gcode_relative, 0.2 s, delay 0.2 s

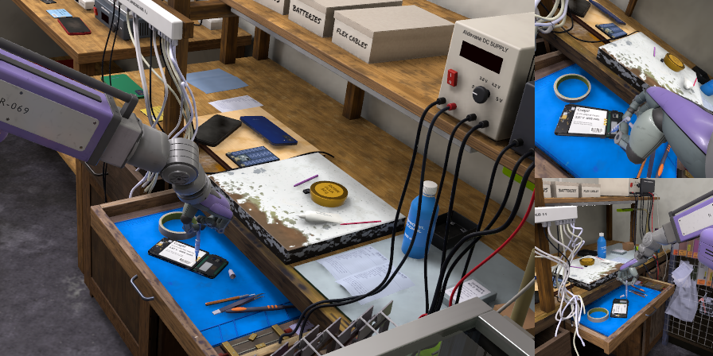R 450 337 95, -20 1 -98, 61 78 -11, 0, tips 18 39 103, 19 56 103, 7 33 70, -8 29 64, -17 31 56. Camera 773 -900 934, -14 87 -48, 97 21 10

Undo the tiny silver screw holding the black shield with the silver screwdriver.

G91 G1 X-0.1 Y0.0 Z-3.4 A-0.2 B0.0 C-2.5 S0.0
